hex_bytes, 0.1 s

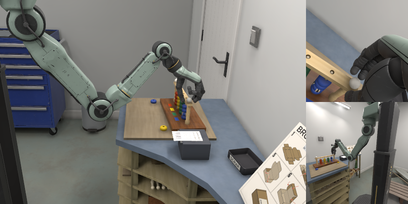R 178 491 1200, 6 100 1, 99 -6 13, 34, tips 20 29 149, 31 82 150, 8 82 150, -13 48 79. Base. Camera 1474, 1 39 92, 100 -4 0

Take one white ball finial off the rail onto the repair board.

7F180C803800800800BE98018388007FF7D97F78007D97F8800800800800800800
